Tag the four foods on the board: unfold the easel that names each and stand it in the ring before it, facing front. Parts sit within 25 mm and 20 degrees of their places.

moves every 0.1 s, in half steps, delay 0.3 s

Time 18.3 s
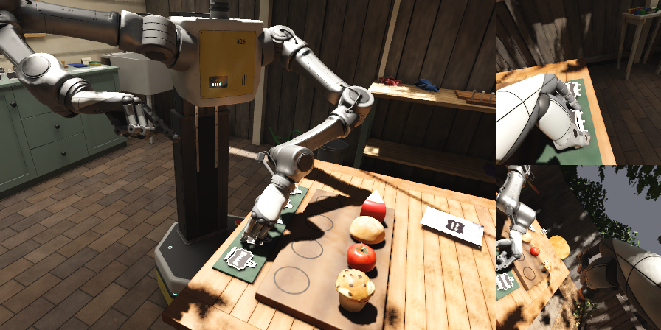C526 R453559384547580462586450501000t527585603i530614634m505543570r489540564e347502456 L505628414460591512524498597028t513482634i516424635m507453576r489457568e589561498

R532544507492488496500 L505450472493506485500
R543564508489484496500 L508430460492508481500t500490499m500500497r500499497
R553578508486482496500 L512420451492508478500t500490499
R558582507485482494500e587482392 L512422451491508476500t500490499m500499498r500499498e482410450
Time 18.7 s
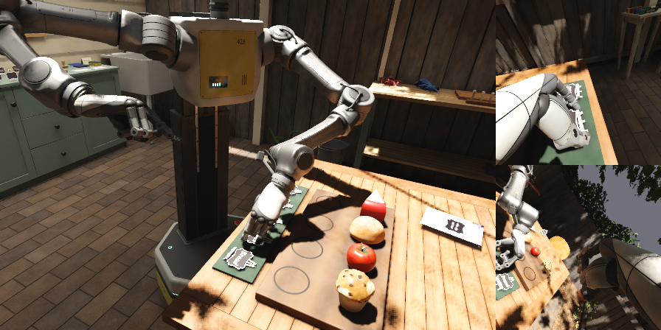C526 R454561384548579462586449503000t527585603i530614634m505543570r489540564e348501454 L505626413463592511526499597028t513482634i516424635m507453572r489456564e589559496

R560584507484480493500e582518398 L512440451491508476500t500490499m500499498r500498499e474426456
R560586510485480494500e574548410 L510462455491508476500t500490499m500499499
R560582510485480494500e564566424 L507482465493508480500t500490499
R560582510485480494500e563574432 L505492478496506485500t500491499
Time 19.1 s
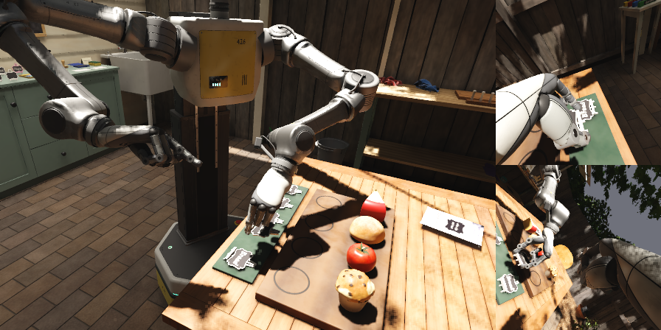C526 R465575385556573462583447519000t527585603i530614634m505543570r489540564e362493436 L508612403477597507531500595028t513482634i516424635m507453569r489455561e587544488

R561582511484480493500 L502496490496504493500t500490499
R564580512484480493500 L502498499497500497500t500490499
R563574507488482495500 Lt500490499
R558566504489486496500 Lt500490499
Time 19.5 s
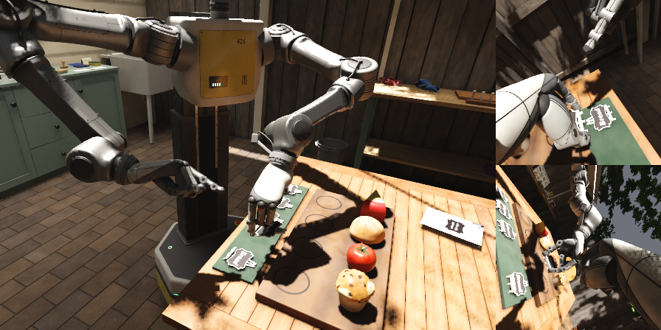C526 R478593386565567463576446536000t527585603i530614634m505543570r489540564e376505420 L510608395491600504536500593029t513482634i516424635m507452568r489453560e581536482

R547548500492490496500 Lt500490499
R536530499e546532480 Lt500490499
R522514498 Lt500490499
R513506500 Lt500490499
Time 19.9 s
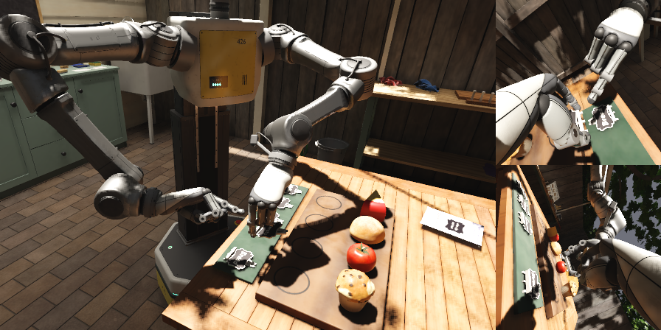C526 R491609387572560466568446550000t527585603i530614634m505543570r489540564e390520410 L510608394493600503536500593029t513482634i516424635m507452568r489453560e581536482

R506500501 Lt500490499
Lt500490499
Lt500490499
Lt500490499
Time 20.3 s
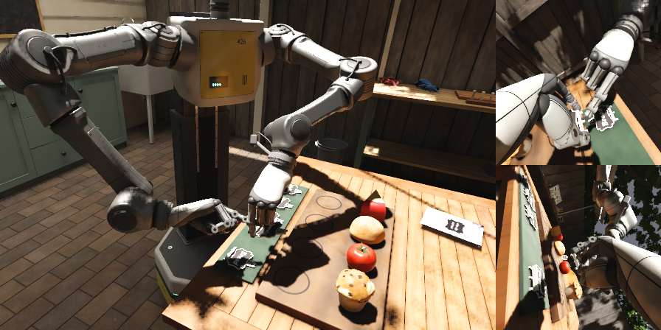C526 R496613386574559467566446552000t527585603i530614634m505543570r489540564e396524407 L510608394493600503536500593029t513482634i516424635m507452568r489453560e581536482

R500498503 Lt500490499
R498504501 Lt500490499
R500510500 Lt500490499
R503510500 L498494504t499490499
R503506500 L498490504t499490499
R501502502 L497482505t499490498
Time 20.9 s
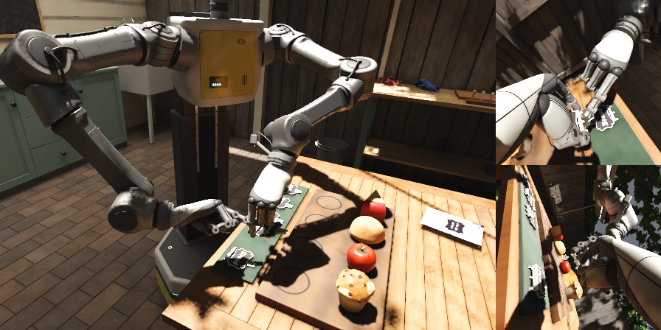C526 R496614386573559467567447552000t527585603i530614634m505543570r489540564e396524407 L510608394492600503536500593029t513482634i516424635m507452568r489453560e581536482

L495478507t499490498
R503496500 L494476508t499490498
R506496501 L494476508t499490499
R509494498 L492476506t499490499
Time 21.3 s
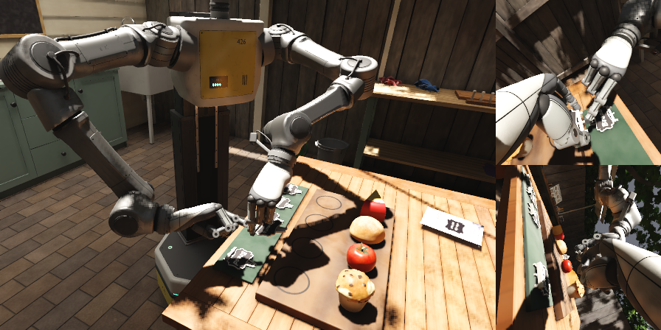C526 R497616386574559467566447552000t527585603i530614634m505543570r489540564e397526407 L510606395492600503536500593029t513482634i516424635m507452568r489453560e581535482

R512494498 L494474505t499490499
R513492497 L492474506t499490499
R513490497 L492476506t499490499
R507488499 L492478506t499490499
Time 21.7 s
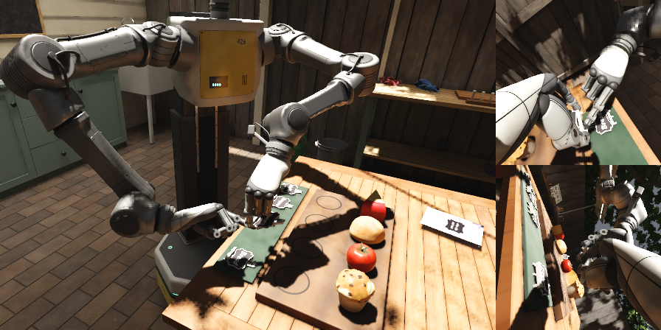C526 R497616385574559467566447552000t527585603i530614634m505543570r489540564e398526407 L508602395492600503536500593029t513482634i516424635m507452568r489453560e582533481

R500484503 L497480505t499490499
R489482506 L504488507498500494500t499490499
R482482510 L510494509494500487500t499490499
R470480517 L524498514489500478500t499490499
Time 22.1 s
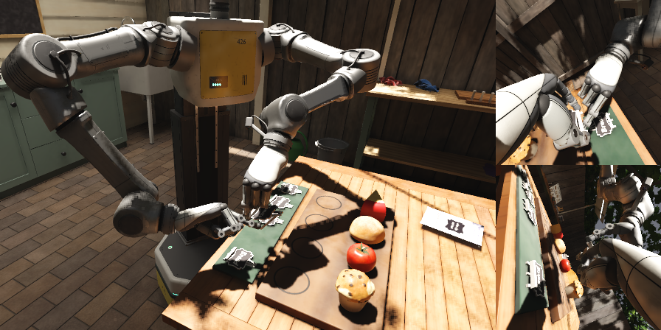C526 R500614384573559467567447552000t527585603i530614634m505543570r489540564e399526406 L507597396492600503536500593029t513482634i516424635m507452568r489453560e582530481

R462478523500500503500e475474510 L537500516486500470500t499490499e511484507
R467488532502498506500 L548504520483500467500t499490499
R480500545505498509500 L551510520485500466500t499490499
R492512553506498513500 L552528519485500466500t499490498
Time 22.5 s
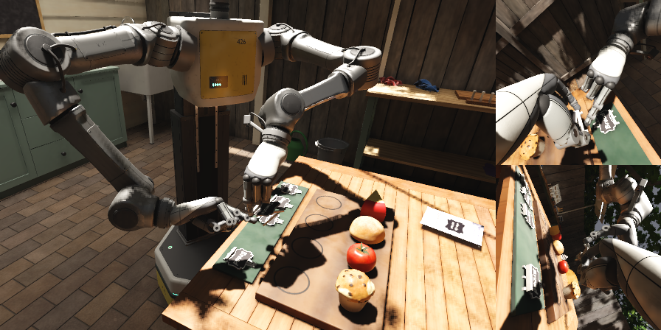C526 R496611386573559467567447552000t527585603i530614634m505543570r489540564e395523408 L509596397501600499536501593029t513482634i516424635m507452568r489453560e583528481

R496518555507498515500 L551546518485500466500t499490498
R500520557507496515500 L549564519483500467500t499490499
R500522557507496515500 L549576519483500467500t499490499
R500520557507498515500e509500495 L548582520485500466500t499490499e494558508
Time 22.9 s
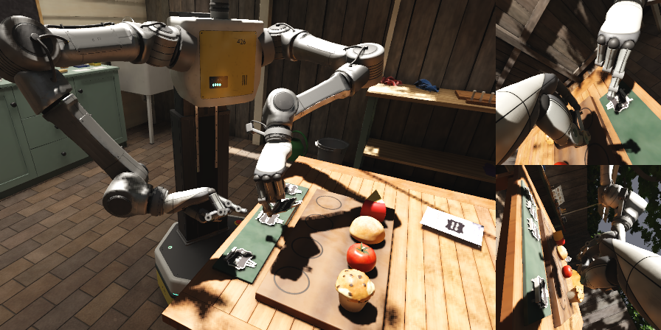C526 R491610392571563468569449552000t527585603i530614634m505543570r489540564e390519410 L519597400521597489536503593029t513482634i516424635m507452568r489453560e586528483

R500520557507498515500 L542578517485500466500t499490499e488552505
R503520557506496513500 L529564513486500470500t499490499
R500522557506496516500 L515550508488500473500t499490499
R502520556507498515500 L505534506492500484500t499490499
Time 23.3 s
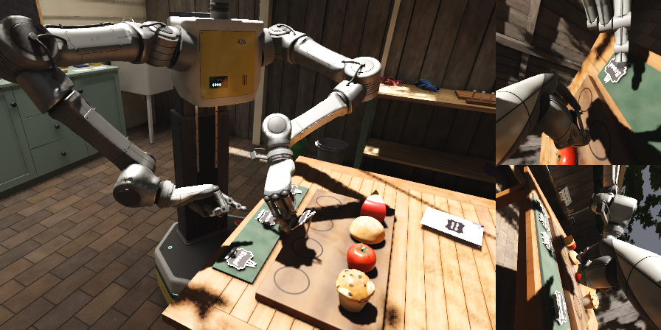C526 R491615403564572473573454551000t527585603i530614634m505543570r489540564e390519410 L530611403543588478537505593029t513482634i516424635m507452568r489453560e586538486

R502516553506498513500 L501520504496500493500t499490499
R502512543503498510500 L501510504499500498500t499490498
R501506530504498507500 L500504503t499490498
R501504517 Lt499490499
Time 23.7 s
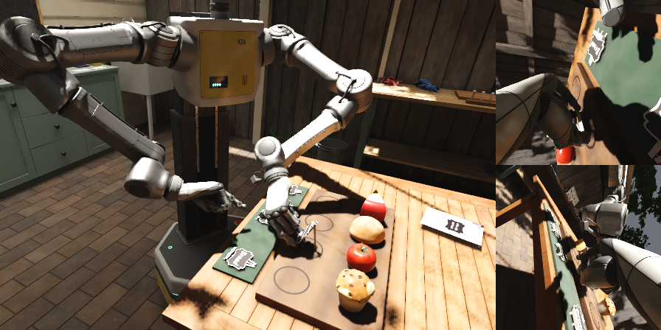C526 R490621416556580478577460550000t527585603i530614634m505543570r489540564e391519409 L536623404560574470538506592029t513482634i516424635m507452568r489453560e582547486

Lt499490499
Lt499490499
Lt499490499
Lt499490499
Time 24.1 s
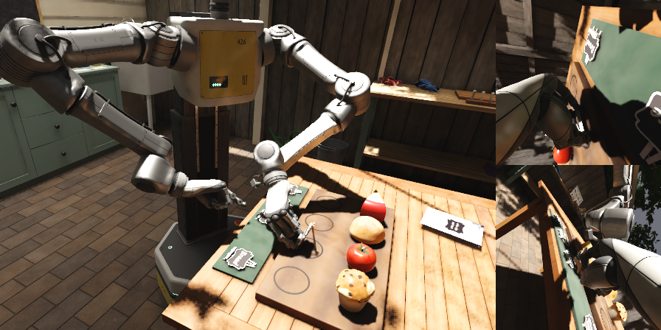C526 R490623422552583480578463550000t527585603i530614634m505543570r489540564e393520408 L536625404561574470538506592029t513482634i516424635m507452568r489453560e582549486

Lt499490499
Lt499490499
R501498502 Lt499490499
Lt499490499
R501498502 Lt499490498
Lt499490498
Lt499490499
L500500503t499495499i501505499
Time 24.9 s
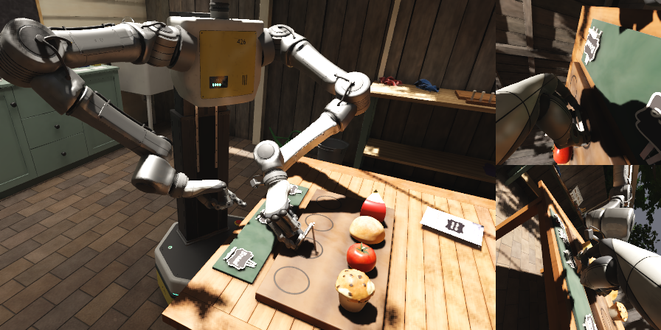C526 R490623422552583481578463550000t527585603i530614634m505543570r489540564e393520408 L536625404561574470538506592029t513482634i516424635m507452568r489453560e582549486

R501498504 Lt500499500i500501500
R502498506 L498500504t500501500i500499500
R504498507
R505498509 Lt500501500i500499500
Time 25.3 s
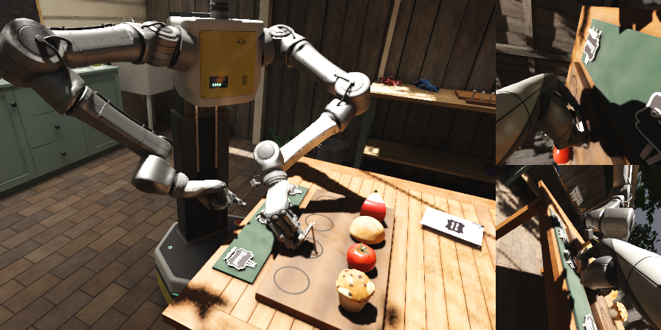C526 R490623422552583481578463550000t527585603i530614634m505543570r489540564e393520408 L536625404561574470538506592029t513482634i516424635m507452568r489453560e582549486

R503498510 L501498502t500501500i500499500
R503498510 L497494505501500504500t499504500i500495500
R504498507 L490486513503500510500t499506500i500490500m500501505r500502505
R504498507 L476480525508500519500i500490500m500502508r500503507e515484506
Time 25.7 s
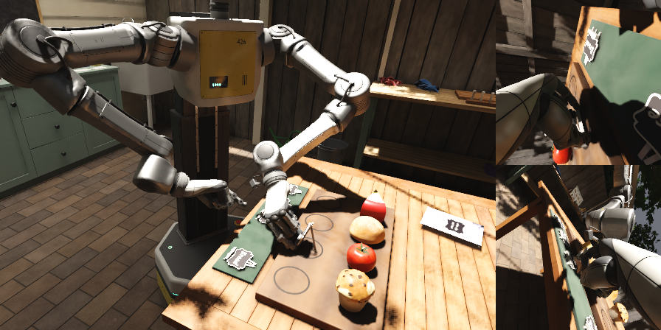C526 R491623423552583481578463550000t527585603i530614634m505543570r489540564e394520408 L536625404561574470538506592031t513484634i516422636m507452568r489453560e582549486

R505498509 L461478540513500528500t499502500m500502508r500503507e520482509
R503498510 L456482550517500536500t500499500m500500506r500501505e526490515
R503498510 L461488550518500537500m500499504r500500504e529500523
R503498510 L472492544518498537500m500499503e533500527
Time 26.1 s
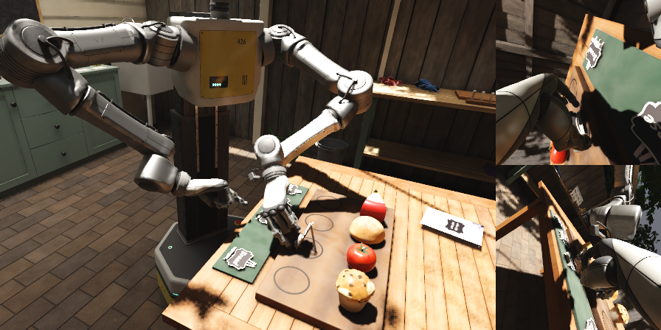C526 R491623424552583481578463550000t527585603i530614634m505543570r489540564e394520408 L532623408553580473538506592041t512490634i516412636m507453574r489456566e584548487

R505498509 L481494539516498538500e536498530
R505498509 L485496538518500540500e537502535
R505498509 L489498537518500540500e536506537
R503498510 L491496536518500537500e535502536
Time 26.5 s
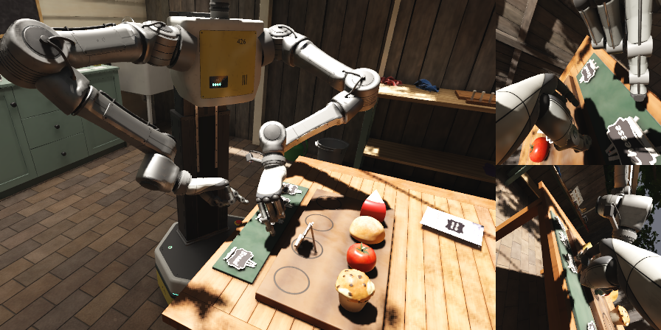C526 R492623426552583481578463550000t527585603i530614634m505543570r489540564e396520407 L523622417531594484536504593041t512488634i516410636m507453580r489456571e589546491

R503498510 L489498537518500537500e532504536
R504496507 L489496537516500538500e529504535
R504498507 L489500537516498538500e529502535
R502498509 L491504536516498538500e524504532
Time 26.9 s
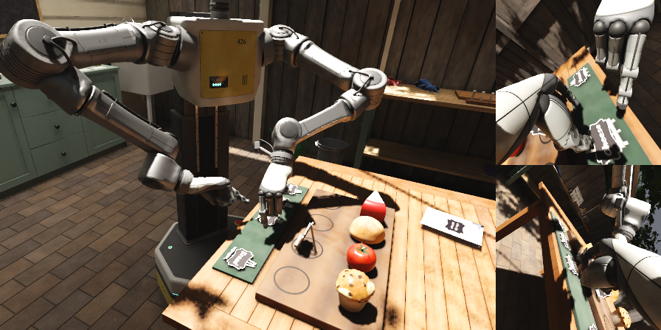C526 R493624427552583481578463550000t527585603i530614634m505543570r489540564e397520407 L520622425504600496535502594041t512488634i516410636m507453580r489456571e597547498

R503498510 L491510533518500537500e519508529
R504498507 L495514528517500536500e514508523
R502500506 L498514517513500528500e509504514
R501498504 L499510508508500519500e505494503
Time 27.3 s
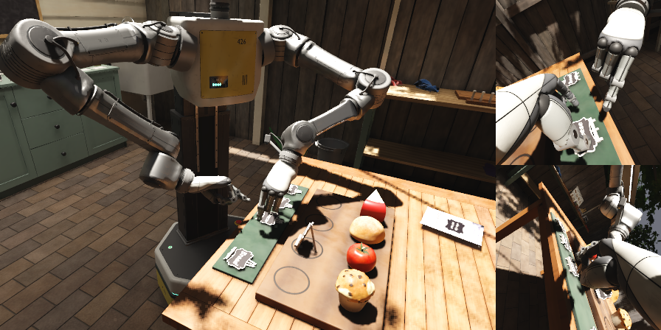C526 R493623428552583481578463550000t527585603i530614634m505543570r489540564e398520406 L516622433478597508534501594041t512488634i516410636m507453580r489456571e603548505

R501498504 L499504506
hold
hold
hold
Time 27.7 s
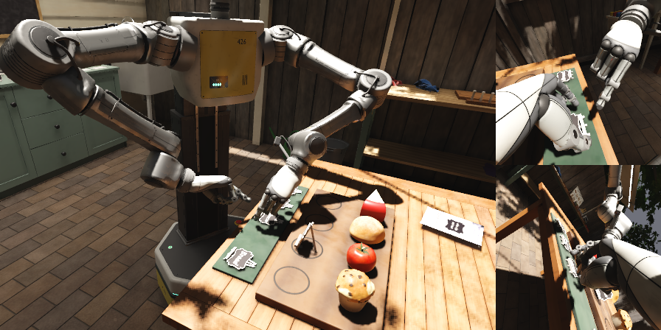C526 R494623429552583481578463550000t527585603i530614634m505543570r489540564e398520406 L515625436461591516534499594041t512488634i516410636m507453580r489456571e605549509

R503500503 L498508501i500503500
R504500502 L497518503t500498500i500505500
R504502502 L498520504
R506504501 L500512503t500498500i500505500
R508508501 L500504503t500498500i500505500
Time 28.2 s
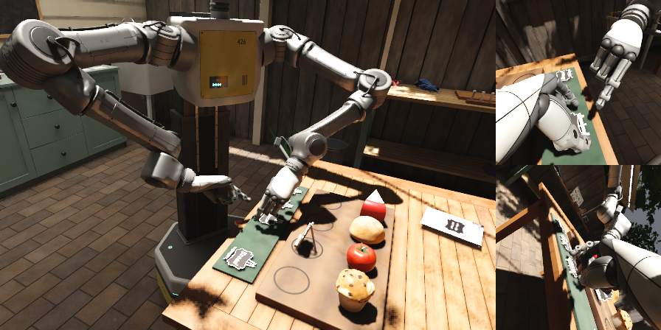C526 R494624429552583481578463550000t527585603i530614634m505543570r489540564e399520406 L515625436461591516534499594041t512488634i516411636m507453580r489456571e605549509

R511510501 Lt500498500i500506500
R514514501 Lt500498500i500506500
R516518500 Lt500497500i500506500
R517520499 Lt500496500i500506500
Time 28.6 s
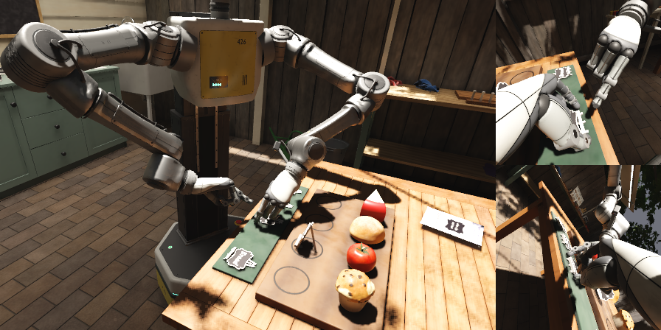C526 R495625429552583481578463550000t527585603i530614634m505543570r489540564e400521406 L515628436461591516534499594035t513486634i516418636m507453580r489456571e604552509

R517518499 Lt501496500i500506500
R513514500 Lt500497500i500504499
R508508501 Lt500493499i501508498m500500498r500500498
Lt500491499i501509498m500500496r500500497
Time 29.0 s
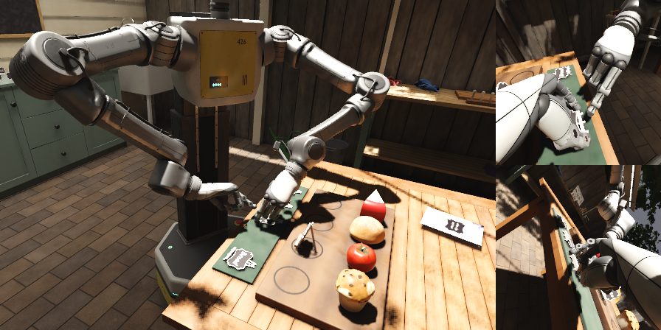C526 R498629428552583481578463550000t527585603i530614634m505543570r489540564e404525404 L515628436461591516534499594030t513485634i516424636m507453580r489456571e604552509

Lt501489499i501510498r500500497
Lt501489499m500500497r500500497
Lt501489499m500500497r500500497
R501500502 Lt500490499m500500497r500500497
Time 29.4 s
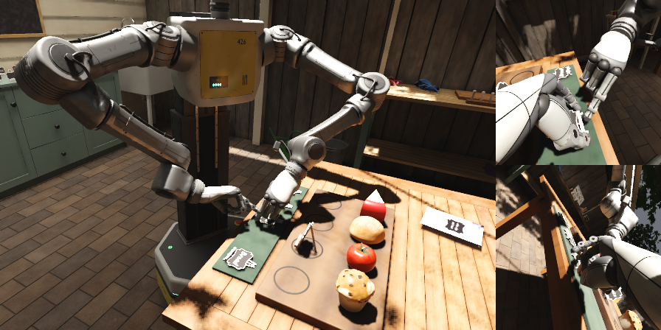C526 R500631428552583481578463550000t527585603i530614634m505543570r489540564e406527404 L515628436461591516534499594029t513484634i516425635m507453577r489456569e604552509

R501504504 Lt500490499m500500497r500499497
R501508504 Lt500490499m500500497r500499497
R501510504 L501494502
R501508502 L500488503t500490499m500500497r500499497
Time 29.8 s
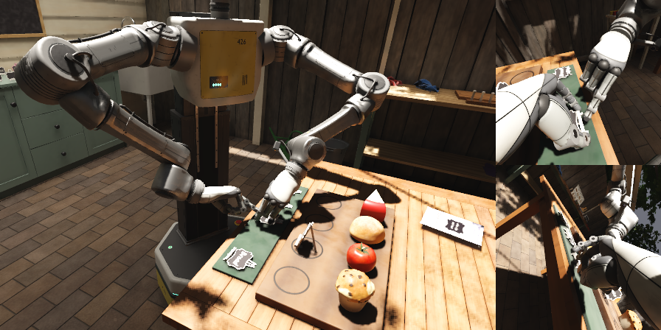C526 R500631428552583481578463550000t527585603i530614634m505543570r489540564e406527404 L515628436461591516534499594029t513484634i516426635m507453573r489456565e604552509

L500482503t500490499
L500478503t500490499m500499498r500499498
R503498503 L500476503t500490499m500499498
R506498501 L500474503t500490499r500499500
